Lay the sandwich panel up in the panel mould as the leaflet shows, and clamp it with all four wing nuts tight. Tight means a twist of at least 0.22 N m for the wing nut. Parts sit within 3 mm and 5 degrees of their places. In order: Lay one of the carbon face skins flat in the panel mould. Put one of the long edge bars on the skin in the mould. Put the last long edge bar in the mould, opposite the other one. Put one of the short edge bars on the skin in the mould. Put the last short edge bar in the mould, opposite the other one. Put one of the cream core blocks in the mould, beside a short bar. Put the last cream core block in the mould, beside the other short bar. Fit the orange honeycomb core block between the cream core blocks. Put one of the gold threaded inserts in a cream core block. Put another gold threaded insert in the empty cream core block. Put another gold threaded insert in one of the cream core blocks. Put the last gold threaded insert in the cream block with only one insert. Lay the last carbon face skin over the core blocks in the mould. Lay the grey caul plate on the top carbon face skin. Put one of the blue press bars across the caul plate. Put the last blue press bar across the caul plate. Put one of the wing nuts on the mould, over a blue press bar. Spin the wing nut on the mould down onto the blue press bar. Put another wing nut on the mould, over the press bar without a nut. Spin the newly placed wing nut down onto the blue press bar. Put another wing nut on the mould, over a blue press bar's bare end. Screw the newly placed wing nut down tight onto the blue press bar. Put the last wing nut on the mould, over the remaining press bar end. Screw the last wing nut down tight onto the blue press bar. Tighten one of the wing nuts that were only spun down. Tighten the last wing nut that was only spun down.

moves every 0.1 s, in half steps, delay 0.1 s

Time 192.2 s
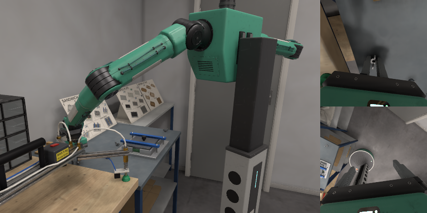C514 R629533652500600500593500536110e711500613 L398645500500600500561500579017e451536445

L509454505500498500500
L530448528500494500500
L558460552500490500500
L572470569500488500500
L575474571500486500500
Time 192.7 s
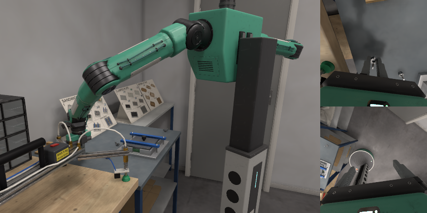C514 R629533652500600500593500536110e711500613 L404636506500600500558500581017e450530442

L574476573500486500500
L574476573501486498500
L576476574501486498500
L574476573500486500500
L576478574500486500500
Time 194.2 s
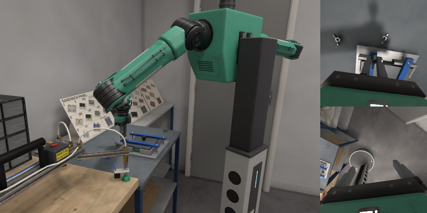C514 R629533652500600500593500536110e711500613 L449627549500600500532500595017e453548459

hold
hold
L499500497
L497500496499500502500
L499502497
L501504498
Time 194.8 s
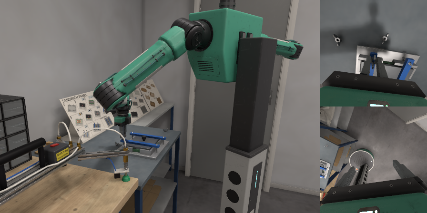C514 R629533652500600500593500536110e711500613 L448627549499600500532501595017e453548459

L502506496
L502508496
L501508498
L499508497
L498506499
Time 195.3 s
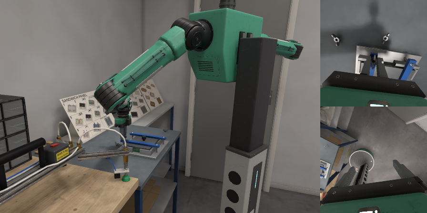C514 R629533652500600500593500536110e711500613 L449629549500600499532501595017e453549459

L499498497
hold
hold
hold
hold
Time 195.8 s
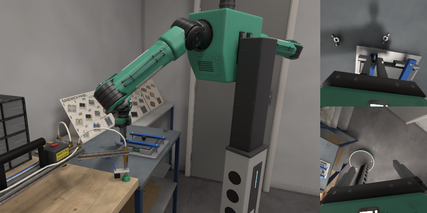C514 R629533652500600500593500536110e711500613 L449629549499600500532501595017e453549459

hold
L498500499500542500500
L498502499500584500500
L498502499500604500500
L498502499500606500500
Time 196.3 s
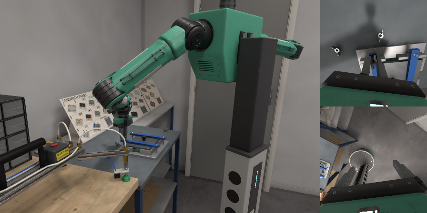C514 R629533652500600500593500537110e711500613 L449629549499600499565501576017e452547460

L499502497500606500500
L499502497500606500500
L499502497500606500500
L499502497500600500500
L499498497500564500500
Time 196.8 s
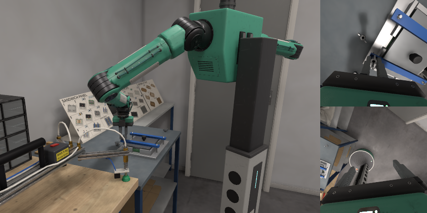C514 R629533652500600500593500536110e711500613 L449629549499600499598501482017e446541462

L499494497
hold
hold
hold
L501498498
hold
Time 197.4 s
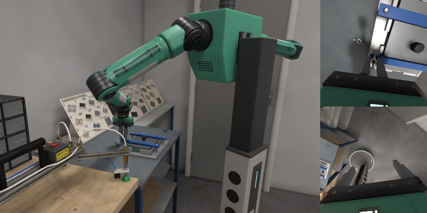C514 R629533652500600500593500536110e712500613 L449629549499600500596501472017e446540463

hold
hold
L502498496500500500523
hold
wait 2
L492494493
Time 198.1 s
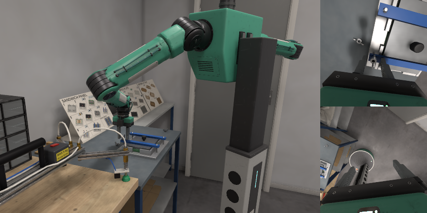C514 R629533652500600500593500536110e711500613 L449629549499600499596501472040e446540462

L472482480
L454476475
L452484487
L460494510
L474496536
